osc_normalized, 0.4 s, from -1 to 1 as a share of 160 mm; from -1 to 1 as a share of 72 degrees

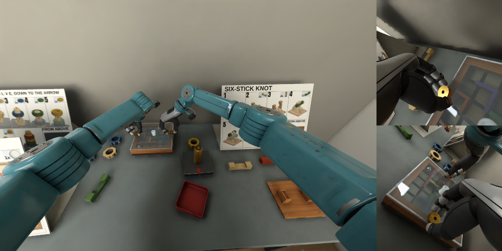R 647 -46 61, 0 0 -100, 27 96 0, 23, tips 15 26 124, 24 63 126, 6 65 125. L 679 121 61, 0 0 -100, -57 -82 0, 21, tips 15 -28 125, 24 -63 126, 7 -63 126. Base. Head -14 41. Camera 179 -21 500, 73 -18 -66, -24 -97 0

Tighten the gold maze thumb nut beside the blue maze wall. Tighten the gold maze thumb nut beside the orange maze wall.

[0.004, -0.007, -0.004, -0.008, 0.002, -0.233, 0.95, 0.012, 0.100, -0.029, -0.004, -0.054, -0.018, -0.001, -0.046, -0.015, 0.000, -0.002, -0.005, 0.000, 0.000, -0.226, 0.95, 0.006, -0.108, -0.032, -0.006, 0.051, -0.019, -0.007, 0.048, -0.020, 0.000, 0.000, 0.000, 0.000, 0.000]
